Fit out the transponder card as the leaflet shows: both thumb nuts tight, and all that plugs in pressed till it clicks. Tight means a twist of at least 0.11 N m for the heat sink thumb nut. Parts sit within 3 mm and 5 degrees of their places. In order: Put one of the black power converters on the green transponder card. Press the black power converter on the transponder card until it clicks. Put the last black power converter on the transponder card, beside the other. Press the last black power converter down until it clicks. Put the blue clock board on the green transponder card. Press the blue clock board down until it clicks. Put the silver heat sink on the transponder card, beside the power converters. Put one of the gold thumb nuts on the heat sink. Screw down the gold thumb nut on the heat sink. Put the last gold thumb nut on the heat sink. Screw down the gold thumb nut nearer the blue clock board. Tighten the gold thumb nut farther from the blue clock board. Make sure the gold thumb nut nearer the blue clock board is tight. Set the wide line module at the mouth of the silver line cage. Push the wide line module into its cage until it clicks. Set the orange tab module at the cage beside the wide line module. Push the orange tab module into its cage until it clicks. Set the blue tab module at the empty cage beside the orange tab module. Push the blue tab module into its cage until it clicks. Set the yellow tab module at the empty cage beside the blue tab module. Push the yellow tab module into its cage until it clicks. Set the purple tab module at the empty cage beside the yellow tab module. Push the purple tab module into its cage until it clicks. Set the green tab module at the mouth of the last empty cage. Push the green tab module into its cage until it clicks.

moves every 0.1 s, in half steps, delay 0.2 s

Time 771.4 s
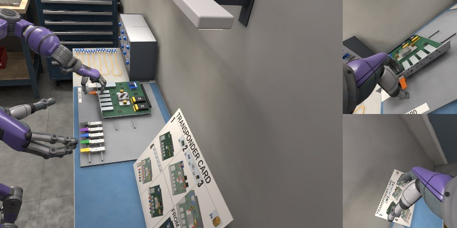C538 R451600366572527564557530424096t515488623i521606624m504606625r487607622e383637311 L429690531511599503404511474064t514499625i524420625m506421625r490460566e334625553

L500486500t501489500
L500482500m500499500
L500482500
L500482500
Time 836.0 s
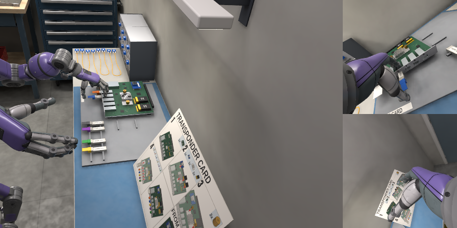C538 R451600366572527564557530424096t515488623i521606624m504606625r487607622e383637311 L431691522509600503405510472081t514499624i524407625m507399625r490460565e337678529

Lt501496500i500503500m500503500
L500500500500502497500t501491500i500508500m500507500
L503500500t500487500i500513500m500512500
L502500501500500497500t500494500m500513500
Lt500500501i500501500m500512500
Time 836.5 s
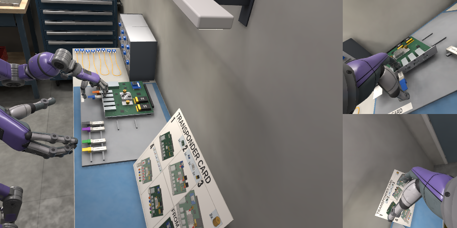C538 R451600366572527564557530424096t515488623i521606624m504606625r487607622e383636311 L431691522510599503404511473070t515493624i524412625m507406625r490460566e337678529

Lt500491500i499503500m500500501
Lt502469496i499513499m499507499r500499498
Lt504447484i498526496m499518496r500500497
Lt507436472i497535492m499528492r500500497
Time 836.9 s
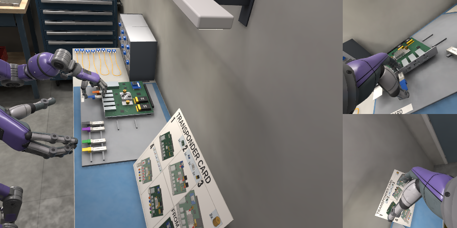C538 R451600366572527564557530424096t515488623i521606624m504606625r487607622e383637311 L431690522511599503405512472063t515493625i524415625m507415625r490460565e336679529

Li497536492m499529492r500500497
Lt500510501i500504500m500505501r500500503
Lt499526505i501502500
hold
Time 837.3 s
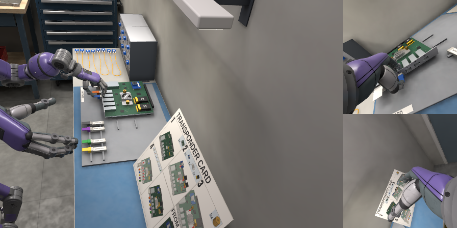C538 R452600366572527564557530424096t515488623i521606624m504606625r487607622e383637311 L432690523512599503405512472025t517461619i523421625m506421625r490460562e337679529

Lt498529504i501499500
L497512498t498524502
Lt499503500
L498498499t500498500i500499500m500499500
